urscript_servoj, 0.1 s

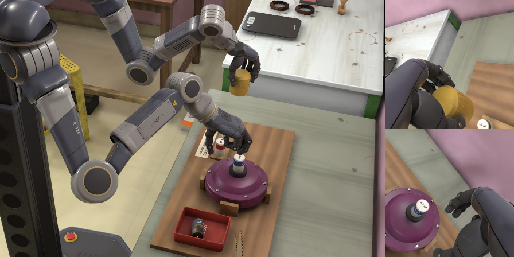R joints 31 46 -73 102 24 -80 36, 504 -45 211, 1 1 -100, 95 30 1, 60, tips 15 9 124, 23 84 126, 6 84 125, -10 41 63, -22 40 57. L joints 13 29 -22 104 -18 -106 42, 510 246 245, 0 0 -100, -75 -66 0, 50, tips 15 -13 124, 21 -76 126, 4 -80 125, -13 -76 121, -27 -75 109. Torso joints 674. Base. Camera 599 -1160 1123, -13 78 -61, 98 19 4
servoj([0.5329, 0.7976, -1.2743, 1.7717, 0.4201, -1.3886, 0.6370]) # right
rq_move(95) # right
set_thumb([0.015, 0.009, 0.124]) # right
set_index([0.023, 0.084, 0.126]) # right
set_middle([0.006, 0.084, 0.125]) # right
set_ring([-0.010, 0.041, 0.063]) # right
set_little([-0.022, 0.040, 0.057]) # right
servoj([0.2212, 0.5084, -0.3856, 1.8147, -0.3110, -1.8429, 0.7291]) # left
rq_move(123) # left
set_thumb([0.015, -0.013, 0.124]) # left
set_index([0.021, -0.076, 0.126]) # left
set_middle([0.004, -0.080, 0.125]) # left
set_ring([-0.013, -0.076, 0.121]) # left
set_little([-0.027, -0.075, 0.109]) # left
set_torso([0.674])
set_base([0.000, 0.000, 0.0000])

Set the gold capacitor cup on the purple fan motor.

servoj([0.6993, 0.7213, -1.3145, 1.9259, 0.3612, -1.4912, 0.6492]) # right
set_ring([-0.010, 0.041, 0.065]) # right
set_little([-0.021, 0.039, 0.058]) # right
servoj([0.0680, 0.5711, -0.4124, 1.7168, -0.3737, -1.9151, 0.9232]) # left
rq_move(163) # left
set_thumb([0.014, -0.025, 0.123]) # left
set_index([0.021, -0.073, 0.125]) # left
set_middle([0.004, -0.075, 0.124]) # left
set_ring([-0.012, -0.073, 0.121]) # left
